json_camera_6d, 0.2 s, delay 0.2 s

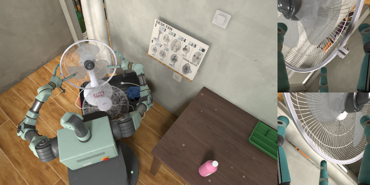R -203 -257 1569, -87 -27 41, -29 -38 -88, 142, tips 0 -80 148, 71 41 146, -69 39 147. L -577 -147 1468, 29 -61 73, -43 60 67, 142, tips 0 80 148, 72 -41 147, -67 -39 148. Base. Camera 1949, 0 -54 -84
{"right": {"position": [-0.203, -0.257, 1.569], "rotation": [-0.394, 0.884, -0.253, -0.290, -0.380, -0.878], "gripper": 0.142, "thumb": [0.000, -0.080, 0.148], "index": [0.071, 0.041, 0.146], "middle": [-0.069, 0.039, 0.147]}, "left": {"position": [-0.577, -0.147, 1.468], "rotation": [0.851, 0.517, 0.089, -0.434, 0.599, 0.673], "gripper": 0.142, "thumb": [0.000, 0.080, 0.148], "index": [0.072, -0.041, 0.147], "middle": [-0.067, -0.039, 0.148]}, "base": [0.000, 0.000, 0.000]}

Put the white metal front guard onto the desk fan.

{"right": {"position": [-0.192, -0.260, 1.571], "rotation": [-0.394, 0.884, -0.252, -0.290, -0.380, -0.878], "gripper": 0.142, "thumb": [0.000, -0.082, 0.147], "index": [0.072, 0.041, 0.146], "middle": [-0.070, 0.041, 0.146]}, "left": {"position": [-0.587, -0.144, 1.466], "rotation": [0.851, 0.518, 0.088, -0.434, 0.599, 0.673], "gripper": 0.142, "thumb": [0.000, 0.081, 0.147], "index": [0.072, -0.041, 0.147], "middle": [-0.071, -0.041, 0.147]}, "base": [0.000, 0.000, 0.000]}
